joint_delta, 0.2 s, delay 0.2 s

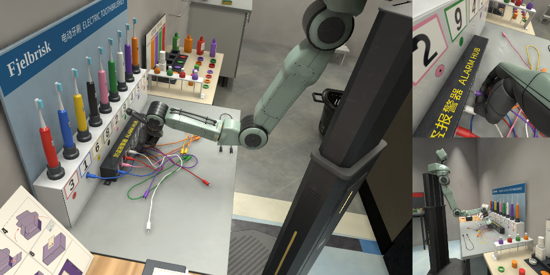R joints -41 12 87 -23 -84 104, 541 315 17, 12 42 -90, 56 -77 -29, 0, tips 23 41 128, 25 67 131, 8 54 76, -14 52 67. Torso joints 716. Base. Camera -314 815 844, 55 -58 -60, -66 -75 11

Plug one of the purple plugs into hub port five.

R499510488500503502500t501505498i500495498m500500501r500500500 B500500500
